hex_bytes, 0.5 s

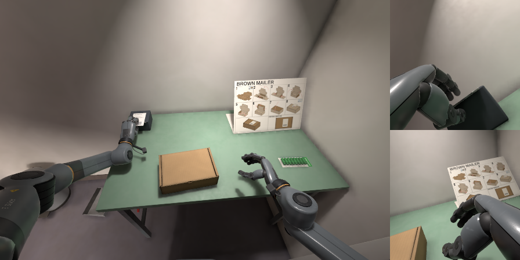R 196 523 325, -65 60 47, 43 -22 87, 43, tips 17 17 124, 26 76 125, 6 77 125, -15 76 121. L -332 573 622, -8 51 86, 4 86 -50, 27, tips 17 -25 123, 25 -68 125, 6 -69 125, -13 -40 67. Base. Head -1 45. Camera 652, 0 70 71, 100 0 0

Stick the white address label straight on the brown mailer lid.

8008008008008008008C9800800800800800800800800800800800800800800800800800800CFB8087B87FF7F284C80080083F800800800800800800800800800
